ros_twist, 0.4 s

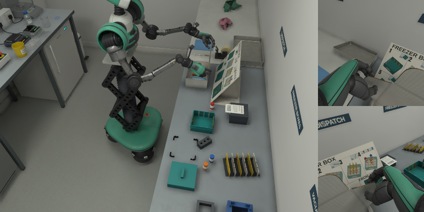R 616 -103 192, 52 57 -64, 74 -68 0, 21, tips 15 29 124, 24 66 125, 7 64 126, -10 40 66, -21 39 59. L 617 200 190, 51 -58 -64, -74 -67 0, 24, tips 15 -27 124, 24 -66 125, 6 -66 125, -10 -40 66, -22 -40 59. Base. Camera 637 -1603 1329, -17 69 -70, 98 20 -4

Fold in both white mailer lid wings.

right_twist: {linear: {x: 0.000, y: 0.000, z: 0.000}, angular: {x: 0.00, y: 0.00, z: 0.00}}
right_gripper: {position: 0.008}
right_thumb: {thumb_x: 0.000, thumb_y: 0.012, thumb_z: 0.000}
right_index: {index_x: 0.000, index_y: -0.011, index_z: 0.000}
right_middle: {middle_x: 0.000, middle_y: -0.017, middle_z: -0.001}
right_ring: {ring_x: 0.000, ring_y: 0.000, ring_z: 0.000}
right_little: {little_x: 0.000, little_y: 0.000, little_z: 0.000}
left_twist: {linear: {x: 0.000, y: 0.000, z: 0.000}, angular: {x: 0.00, y: 0.00, z: 0.00}}
left_gripper: {position: 0.012}
left_thumb: {thumb_x: 0.000, thumb_y: -0.010, thumb_z: 0.000}
left_index: {index_x: 0.000, index_y: 0.012, index_z: 0.000}
left_middle: {middle_x: 0.000, middle_y: 0.014, middle_z: 0.000}
left_ring: {ring_x: 0.000, ring_y: 0.000, ring_z: 0.000}
left_little: {little_x: 0.000, little_y: 0.000, little_z: 0.000}
cmd_vel: {linear: {x: 0.000, y: 0.000}, angular: {z: 0.000}}
